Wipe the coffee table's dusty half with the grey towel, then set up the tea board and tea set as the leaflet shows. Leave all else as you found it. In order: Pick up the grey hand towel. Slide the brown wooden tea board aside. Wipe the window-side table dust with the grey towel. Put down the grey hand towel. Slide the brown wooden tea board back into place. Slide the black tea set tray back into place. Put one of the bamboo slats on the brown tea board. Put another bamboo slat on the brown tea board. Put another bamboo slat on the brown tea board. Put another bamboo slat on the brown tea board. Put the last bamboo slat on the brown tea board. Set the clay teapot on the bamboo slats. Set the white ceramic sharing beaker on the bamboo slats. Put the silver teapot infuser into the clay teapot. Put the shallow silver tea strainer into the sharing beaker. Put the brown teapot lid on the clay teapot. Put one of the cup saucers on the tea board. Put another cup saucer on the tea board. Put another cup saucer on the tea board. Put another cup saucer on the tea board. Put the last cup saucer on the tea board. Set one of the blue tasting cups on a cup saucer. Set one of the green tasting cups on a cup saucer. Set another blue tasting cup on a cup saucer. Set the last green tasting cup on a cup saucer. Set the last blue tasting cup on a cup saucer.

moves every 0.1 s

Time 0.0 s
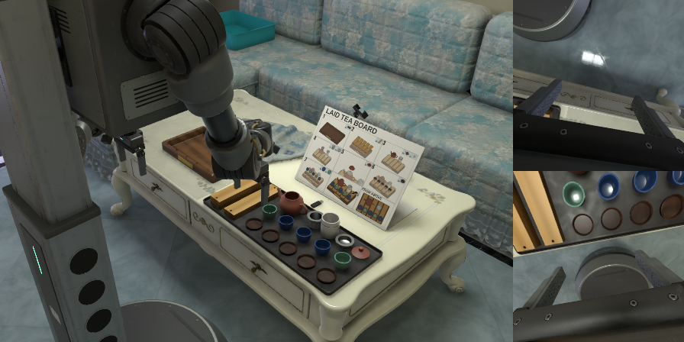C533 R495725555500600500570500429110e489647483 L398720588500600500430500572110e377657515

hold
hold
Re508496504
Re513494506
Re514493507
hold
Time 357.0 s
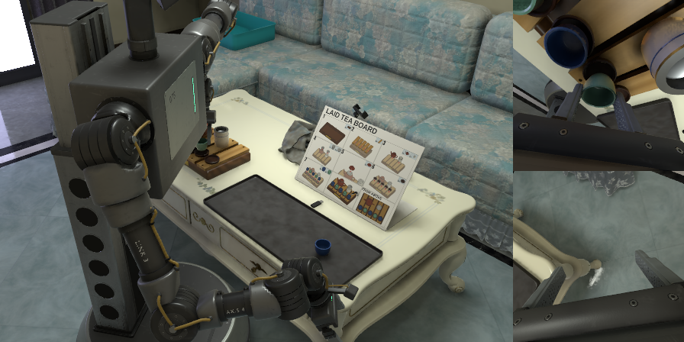C533 R552745447549587505493509401110e459707423 L445743665498594465600500495048e469618675

hold
L500500500
hold
hold
L501503499
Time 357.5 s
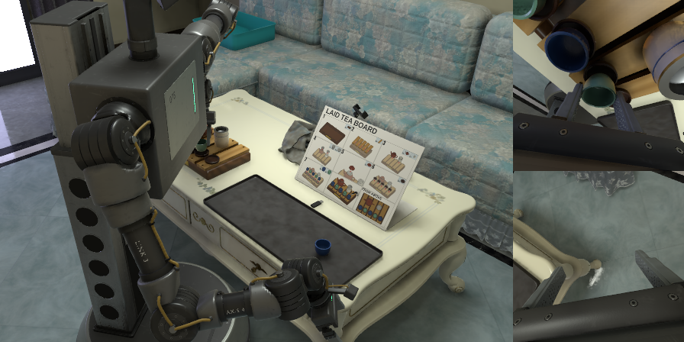C533 R552745447549587505493509401110e459707423 L445744666498594466600500495048e469620675

L501507498
L500510498
L500510499
L500506500
hold
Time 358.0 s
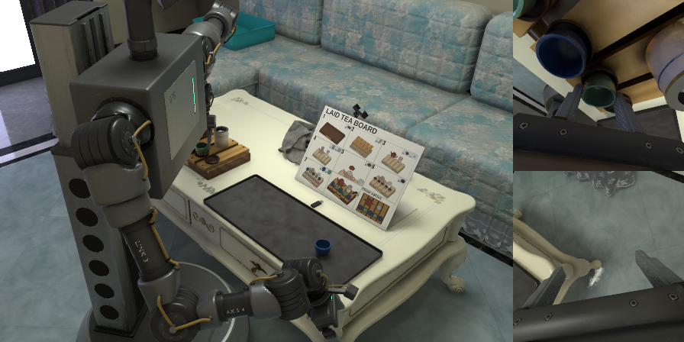C533 R552745447549587505493509401110e459707423 L445748665499594466600500495048e469624675

hold
L500500499500500500511
hold
L500499500
L500497500
L500488500
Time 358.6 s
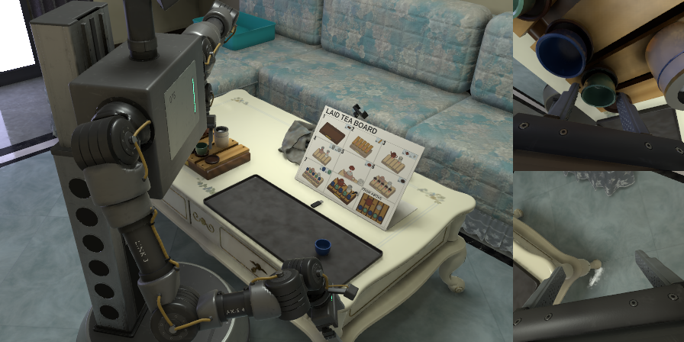C533 R552745447549587505493509401110e459707423 L445747665499594466600500495059e469623675

L500478499
L503465496
L509459489500501500500
L520471476500502500500
L530489463500503500500
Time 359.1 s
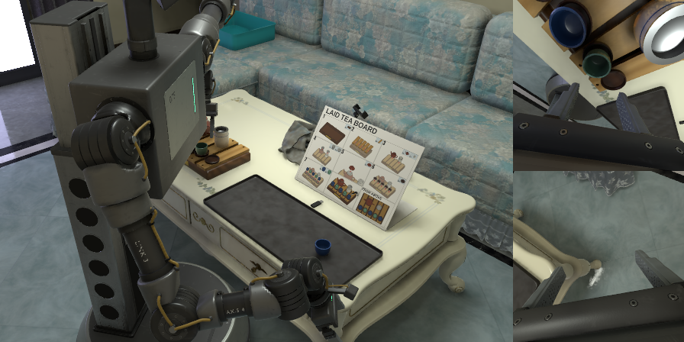C533 R552745447549587505493509401110e459707423 L449732660498594466600500494059e468606673

L535502456499504500500
L536506456499504500500
L536507456500504500500
L536507456500504500500
L535507456500504500500
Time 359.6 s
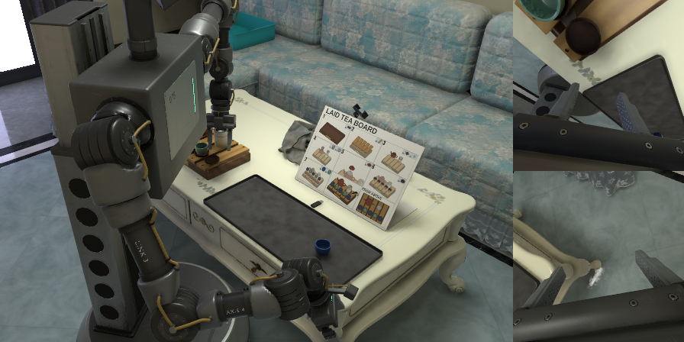C533 R552745447549587505493509401110e459707423 L467735638496594466599500487059e470607673

L536507456500504500503
L535507456500504500500
L535507456500504500500
L535507456500504500500
L536507457500504500500
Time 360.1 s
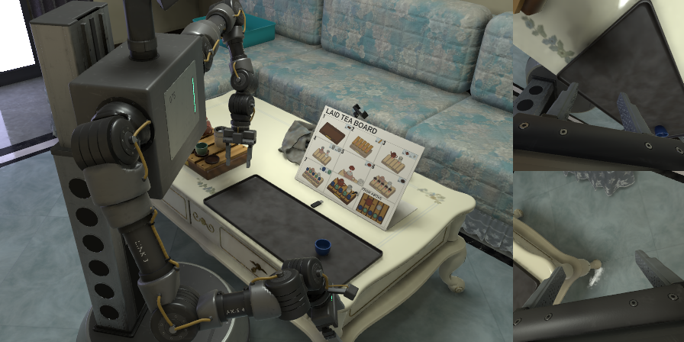C533 R552745447549587505493509401110e459707423 L485738616493594467598500480062e475622674

L536507456500503500500
L536507455500503500500
L536507456500504500500
L536507456500504500500e534546477
L536507456500504500500
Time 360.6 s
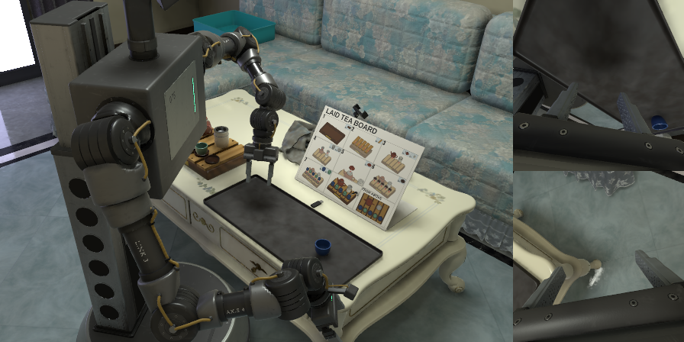C533 R552745447549587505493509401110e459707423 L503742594491594467596500474062e487647666

L536507456500504500500
L535507457500504500500
L535507456500504500503
L535507456501504500500
L535507455501504500500
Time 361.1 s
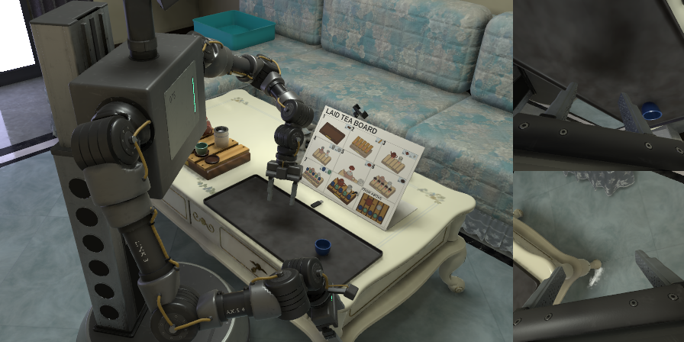C533 R552745447549587505493509401110e459707423 L521746572489594467594500467065e506664648

L535507456500503500500
L535507456500503500500
R500500500 L535507457500504500500
R501500501 L536506457500504499500
R500500500 L535506458500503499500
